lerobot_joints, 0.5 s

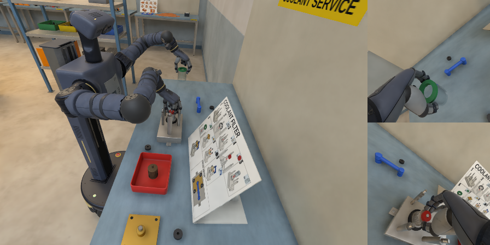R joints 105 21 -92 125 68 -92 102, 430 -2 957, 0 0 -100, 100 3 0, 27, tips 14 23 125, 24 65 126, 6 66 125, -10 43 56, -22 41 51. L joints 145 81 -117 128 84 -84 52, 429 334 1043, 0 0 -100, -99 -11 0, 51, tips 15 -14 124, 24 -80 126, 6 -79 125, -10 -42 56, -22 -42 51. Torso joints 591. Base. Camera 571 -768 1497, -7 78 -62, 99 14 6
{"right_j1.pos": 105.3, "right_j2.pos": 21.4, "right_j3.pos": -91.8, "right_j4.pos": 124.7, "right_j5.pos": 67.6, "right_j6.pos": -92.5, "right_j7.pos": 101.7, "right_grip.pos": 28, "right_thumb_x.pos": 14.0, "right_thumb_y.pos": 23.1, "right_thumb_z.pos": 124.9, "right_index_x.pos": 23.6, "right_index_y.pos": 64.8, "right_index_z.pos": 125.6, "right_middle_x.pos": 5.7, "right_middle_y.pos": 66.0, "right_middle_z.pos": 125.4, "right_ring_x.pos": -10.0, "right_ring_y.pos": 43.0, "right_ring_z.pos": 55.8, "right_little_x.pos": -21.7, "right_little_y.pos": 41.5, "right_little_z.pos": 50.9, "left_j1.pos": 145.5, "left_j2.pos": 81.0, "left_j3.pos": -117.2, "left_j4.pos": 128.5, "left_j5.pos": 84.4, "left_j6.pos": -84.3, "left_j7.pos": 52.4, "left_grip.pos": 53, "left_thumb_x.pos": 15.1, "left_thumb_y.pos": -13.9, "left_thumb_z.pos": 124.3, "left_index_x.pos": 23.8, "left_index_y.pos": -79.6, "left_index_z.pos": 125.6, "left_middle_x.pos": 6.4, "left_middle_y.pos": -79.1, "left_middle_z.pos": 125.1, "left_ring_x.pos": -10.3, "left_ring_y.pos": -42.1, "left_ring_z.pos": 56.2, "left_little_x.pos": -21.8, "left_little_y.pos": -41.5, "left_little_z.pos": 50.7, "t1.pos": 590.5, "forward.pos": 0.0, "left.pos": 0.0, "turn_left.pos": 0.0}

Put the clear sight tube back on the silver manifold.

{"right_j1.pos": 105.5, "right_j2.pos": 21.4, "right_j3.pos": -91.6, "right_j4.pos": 124.6, "right_j5.pos": 67.8, "right_j6.pos": -92.6, "right_j7.pos": 101.6, "right_grip.pos": 43, "right_thumb_x.pos": 15.0, "right_thumb_y.pos": 18.1, "right_thumb_z.pos": 124.9, "right_index_x.pos": 23.6, "right_index_y.pos": 75.5, "right_index_z.pos": 125.6, "right_middle_x.pos": 5.7, "right_middle_y.pos": 74.6, "right_middle_z.pos": 125.4, "right_ring_x.pos": -10.0, "right_ring_y.pos": 40.3, "right_ring_z.pos": 63.8, "right_little_x.pos": -21.7, "right_little_y.pos": 40.2, "right_little_z.pos": 57.7, "left_j1.pos": 145.5, "left_j2.pos": 81.0, "left_j3.pos": -117.1, "left_j4.pos": 128.5, "left_j5.pos": 84.4, "left_j6.pos": -84.3, "left_j7.pos": 52.4, "left_grip.pos": 37, "left_thumb_x.pos": 16.1, "left_thumb_y.pos": -31.3, "left_thumb_z.pos": 121.6, "left_index_x.pos": 22.8, "left_index_y.pos": -69.7, "left_index_z.pos": 124.6, "left_middle_x.pos": 6.4, "left_middle_y.pos": -70.2, "left_middle_z.pos": 123.3, "left_ring_x.pos": -10.5, "left_ring_y.pos": -42.3, "left_ring_z.pos": 56.0, "left_little_x.pos": -21.4, "left_little_y.pos": -41.5, "left_little_z.pos": 50.7, "t1.pos": 590.6, "forward.pos": -0.2, "left.pos": 0.0, "turn_left.pos": 0.0}
